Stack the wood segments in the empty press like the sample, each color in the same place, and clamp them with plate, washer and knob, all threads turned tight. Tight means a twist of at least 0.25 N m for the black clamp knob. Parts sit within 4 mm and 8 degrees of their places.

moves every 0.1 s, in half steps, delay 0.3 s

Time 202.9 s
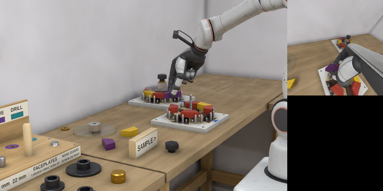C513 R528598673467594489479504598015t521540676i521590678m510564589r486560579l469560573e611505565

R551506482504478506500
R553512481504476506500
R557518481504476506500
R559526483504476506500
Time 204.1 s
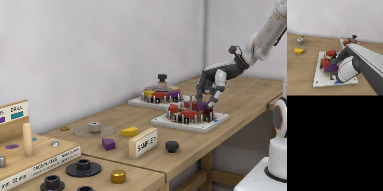C513 R558608663463591481442493581015t521540676i521590678m510564589r486560579l469560573e612506560

hold
hold
R498500498
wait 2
R500500500
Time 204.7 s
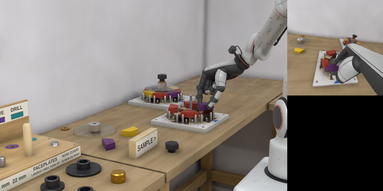C513 R558608664463591481442494581015t521540676i521590678m510564589r486560579l469560573e612505560

R500502500
R500508500
R500510500
R500510502
R498506504502500500500
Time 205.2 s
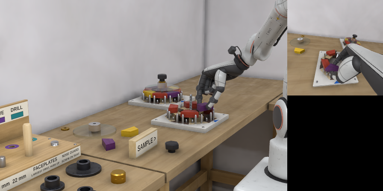C513 R558608663463591481442494581015t521540676i521590678m510564589r486560579l469560573e612505560

R494504506
R494504506
R494504506
R496506504
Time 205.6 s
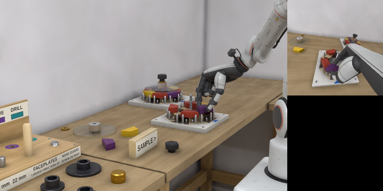C513 R557610664463591482442493581015t521540676i521590678m510564589r486560579l469560573e612505562

R500508500
R502510498
R502510498
R500512498
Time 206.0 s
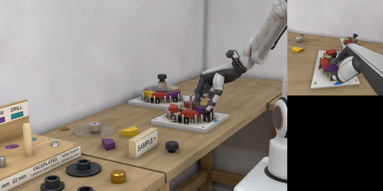C513 R556612665464591482442493581015t521540676i521590678m510564589r486560579l469560573e612505564

R500510498
R500506498
hold
hold
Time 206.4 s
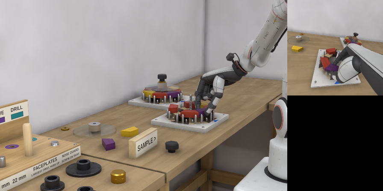C513 R556615665463591482442493581015t521540676i521590678m510564589r486560579l469560573e612505565

R502502498t501509498i501492498
Rt500501500i500499500
R502500498t500499500i500501500
Rt500498500i500501500
Rt500498500i500501500
R500498500t500497500i500502500
R498492500t500493500i500509499m500500503r500498503l500499502
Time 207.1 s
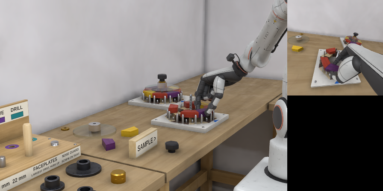C513 R557615665463591482442493581018t521539677i521592679m510564589r486560579l469560573e612505565

R498486500t500495500i500508499m499498510r500497509l501497507
R500476500t500498500i500505500m499499508l500498505
R498468496m499500509r500499505l501498507
R481462483502498496500i500499500m500500508r500500503l501499506
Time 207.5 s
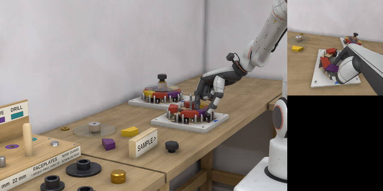C513 R557614665464591482442493581025t521534677i521597678m510564590r486559581l469559574e612505565

R460464464504496492500r500500503l501498504
R436474449505494486500r500500503l501500502
R417484438509492480500m500500502r500500503l500500501
R407494444511492477500r500500503
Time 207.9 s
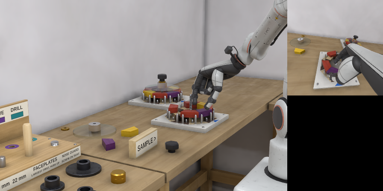C513 R554607663465592483442493581026t521533677i522600678m509562602r486557589l469556583e613506560

R408498458511492477500l500500501
R409502472511492479500
R411506480511492481500
R411510482511492481500
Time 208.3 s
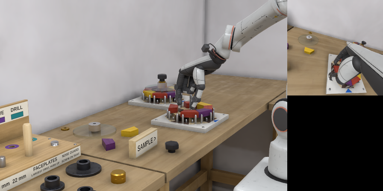C513 R537605651481597488436498577026t521533677i522600678m509562605r486557593l469556584e618507550

R409514482513492479500
R407520476513490479500
R401526471515490479500
R398532467515492479500
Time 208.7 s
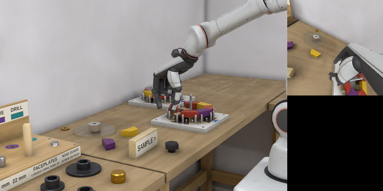C513 R518606646498600496431501573026t521533677i522600678m509562605r486557593l469556585e617506559

R404536466513492481500
R425534471511494487500
R453524480508496494500
R479514489
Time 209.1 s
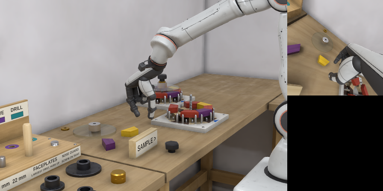C513 R496613640515599507427506568026t521533677i522600678m509562605r486557593l469556585e602506570

R496506498
hold
hold
hold
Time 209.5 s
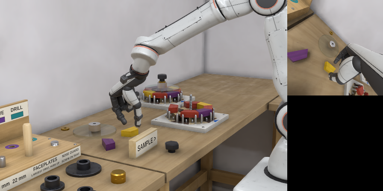C513 R487618636521597513426507566026t521533677i522600678m509562605r486557594l469556585e590509574

hold
hold
R504496500
hold
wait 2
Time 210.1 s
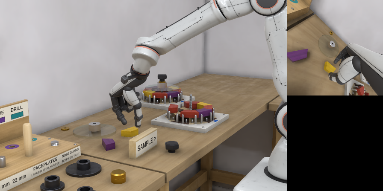C513 R487618636520597512426507566026t521533677i522600678m509562605r486557594l469556585e590509574

R500512502500500498500t500505500i500496500
R500526502
R500532502i500495500
R502526500t500504500i500495500
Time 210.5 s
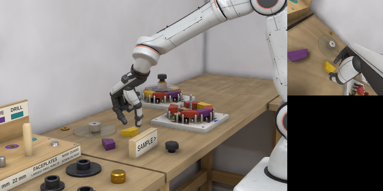C513 R488618636520597512426507566026t521534677i522600678m509562605r486557594l469556585e590509573

R502512500t500504500i500495500
R502502500t500504500i500495500
Rt500499500i500499500
Rt500505499i500494499m500500499r500500499l501500499
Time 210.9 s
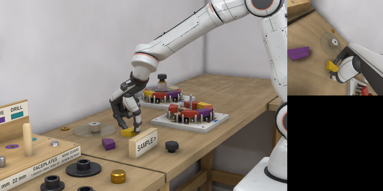C513 R487624636521597512426508566017t521539677i522594678m509562605r486557594l469556585e587510575

Rt501511497i501489497m500500495r500500496l501501496
Rt501515496i501485496
Ri502486496m500500495r500500496l501501496
Rt501515496i502485496m500500496r500500496l501501497
R502496500m500500496r500500496l501501497
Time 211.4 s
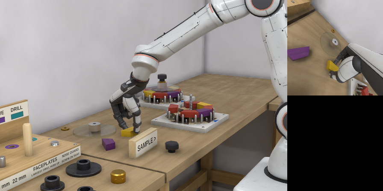C513 R487624636521597512426508566014t521541676i522592678m509562602r486557591l470556582e587510575

R506486502m500500496r500501496l500501497
R512476505500496500500m500500496r500501496l500500497
R523468513500486500500m500500496r500501496l500500497
R531464519500476500500m500500496r499501496l500501497
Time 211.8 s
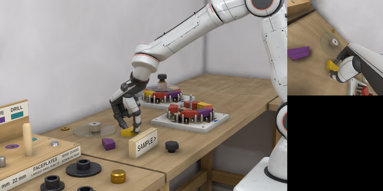C513 R488624636521597512426508566014t521542676i522592678m509562597r486557586l470557578e587510575

R537464522498472500500m500501496l500501497
R537468522498470500500
R535474520500468500500m500502498r500502499l500501498
R531478519500470500500
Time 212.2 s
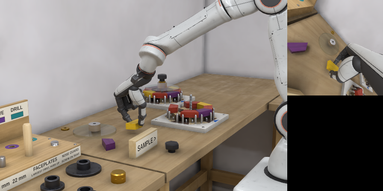C513 R492617640519597515418508556014t521542676i521592678m509562592r486558582l469558574e593508573

R529480519500472500500
R529484519498472500500r499502499
R529484517498472500500
R531484517500472500500
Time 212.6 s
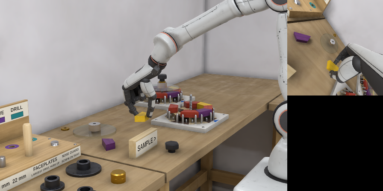C513 R499612645515597519407508536015t521542676i521592678m509564589r486560580l469560572e601506572

R531484517500470500500
R533486518500468500500
R535486522500466500500
R539486524498464498500
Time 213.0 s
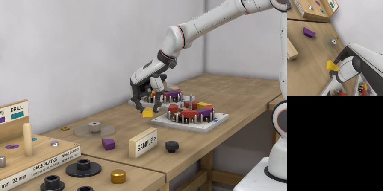C513 R505608649511597522401507515015t521542676i521592678m509564589r485561579l469560572e604506571

R541488526498460498500
R547490530500456498500
R554494534500454498500
R560498539498452498500
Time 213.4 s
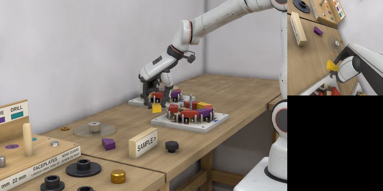C513 R512605654505597524401507489015t521542676i521592678m509564589r485561579l469560572e605506572

R560506541498456498500
R558512537500462496500
R543514526500474496500
R529514517498486496500
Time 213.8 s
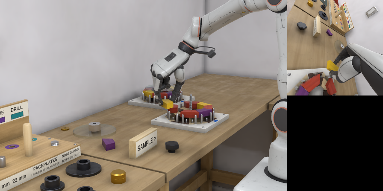C513 R523604662495597524411507455015t521542676i521592678m509564589r485561579l469560572e603507579

R514512507498494496500
hold
hold
hold
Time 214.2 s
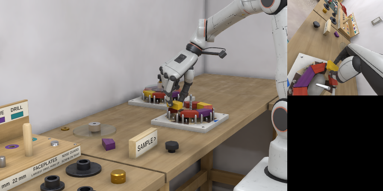C513 R531607667492597523420507441015t521542676i521592678m509564589r485561579l469560572e602509586

hold
hold
R500500498
Rt500514497
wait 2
R502500498
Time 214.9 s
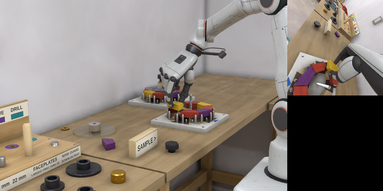C513 R531608667493597523420508441015t521542676i521592678m509564589r485561579l469560572e601509587

R502506498
R500508500
R502508500
R504504502502500500500
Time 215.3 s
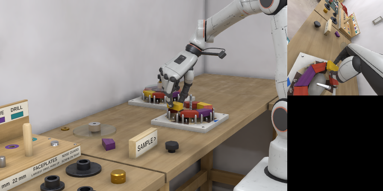C513 R531608667493597523420508441015t521542676i521592678m509564589r485561579l469560572e601509587

R508504504
R510502506
R508504504
R504506502
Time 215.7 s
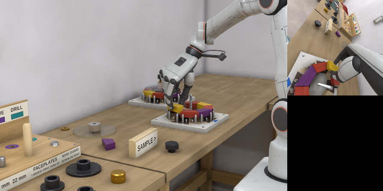C513 R531610667493597523420508441015t520542676i521592678m509564589r485561579l469560572e601509588

R502510500
R500510498
R500510498
R500510498
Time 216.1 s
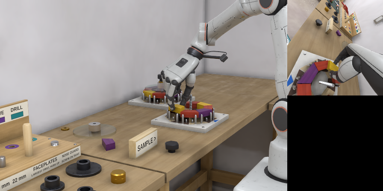C513 R532611668493597523420509441015t521542676i521592678m509564589r485561579l469560572e601509588

R500508498
R500504498
hold
hold
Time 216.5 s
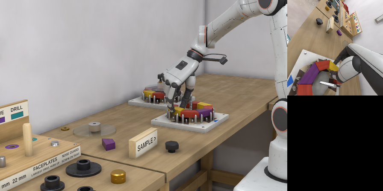C513 R532614668493597523420509441015t520542676i521592678m509564589r485561579l469560572e601510589

R500500498t501510498i502490498
Rt500502500i500498500
R500498498t500499500i500501500
Rt500499500i500502500
R500498498t500499500i500502500
R500496498t500498500i500503500
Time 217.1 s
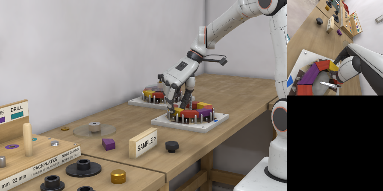C513 R532614668493597524420509441016t520541677i522592678m509564589r485561579l469560572e601510589

R502492500t500493500i500506500m500500503r500499502l500499502
R502486500m500498509r500500505l501496504
R502476500t501496500m500497511r500498505l500498506
R498468496m499498511r500497509l502497505
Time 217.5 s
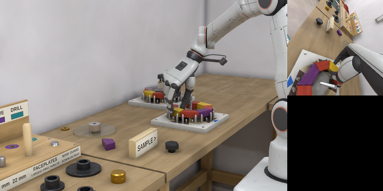C513 R532614668493597523420509441019t520539677i521594678m509564589r485561579l469560572e601510589

R483466481498502498500m499498505l501499507
R462468464496504496500m500500503r500501505
R439476441492508494500m500501503r500500503l501500505
R420482422488512493500r500500503
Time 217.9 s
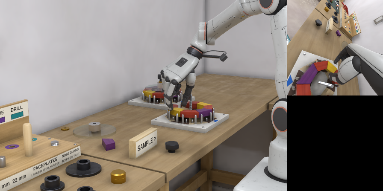C513 R532609668493597524420509441026t521533677i522600678m509561600r485559586l469557578e601509588

R410490412486514493500r500499502
R408496414484516493500r500499502l500500501
R408502412480518493500
R408508412480518493500
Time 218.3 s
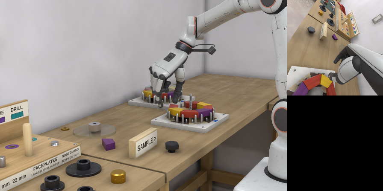C513 R520604655499598518417509445027t521533677i522600678m509561605r486558592l470555584e600508583

R408516414480518495500
R410524416478518497500
R412530418480518497500
R416534418482516497500
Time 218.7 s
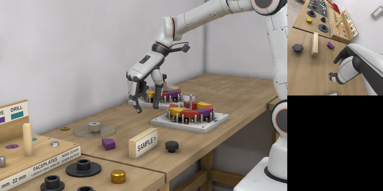C513 R500605635508600505411509455027t521533677i522600678m509562605r486557594l469555585e594509582

R422534424484514499500
R435534437486512501500
R454526456492508502500
R475520473496504502500
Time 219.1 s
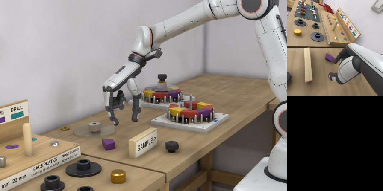C513 R481611616514598489406509466027t521533677i522600678m509562605r486557594l469555585e583513584

R492508490498502504500
hold
R502498502
hold
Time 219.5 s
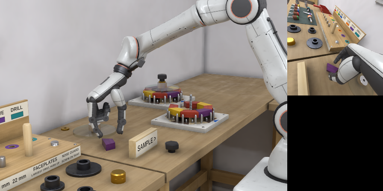C513 R470617605515597482405509471027t521533677i522600678m509562605r486557594l469555585e576515584

R502502500t500504500i500496500
R502514502498502500500t500506500i500494500
R502526502t500506500i500494500
R502530502t500506500i500494500
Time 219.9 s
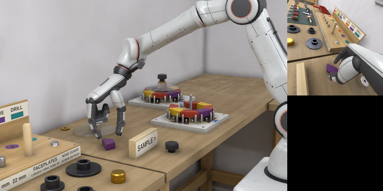C513 R470618605513597481405507471027t521533677i522600678m509562605r486557594l469555585e576515584

R502526502t500505500i500494500
R502514500t500505500i500494500
Rt500503499i500496499
R502498500t501509497i501491497m500500497r500501497l501501497
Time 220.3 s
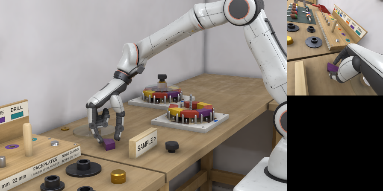C513 R470623605513597480404507472017t521539677i522594679m509562605r486557594l469555585e575516586

Rt501515496i502486496m500499495r500500496l501501496
Rt501516495i502485495m500500495r500500496
Rt501516496i502484496m500500495r500500496l501501496
Rm500500495r500500496
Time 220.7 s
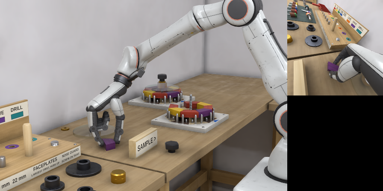C513 R470625605513597480404507472015t521540677i522592679m509562605r486557593l470555584e574517586

Rr500501496l501501497
Rm500500496r500501496l500501497
Rm500500496r500501496l500501497
hold
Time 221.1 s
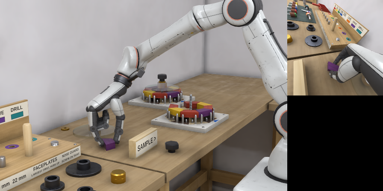C513 R470625605513597480404507472014t521541676i522591678m509562598r486557588l470557579e574517586

R502496502m500500496r500501496l500501497
hold
Rm500501497l500501497
Rm500502498r499502498
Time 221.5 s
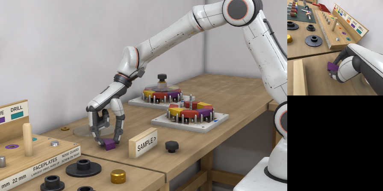C513 R470625605513597480404507472014t521541676i522591678m509562593r486558584l470558575e574517586

hold
R506492504
R510484510500502500500
R523472529500508500500
R542464552500516500500
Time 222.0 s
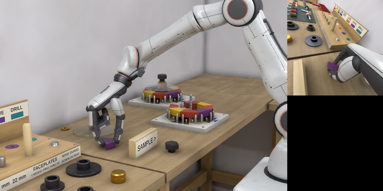C513 R470624605513597480404507472015t521541676i522591678m509564589r486560580l469559572e574517586

R562458575500524502500
R572458589500532500500
R579460596500540500500
R579464600500544498500
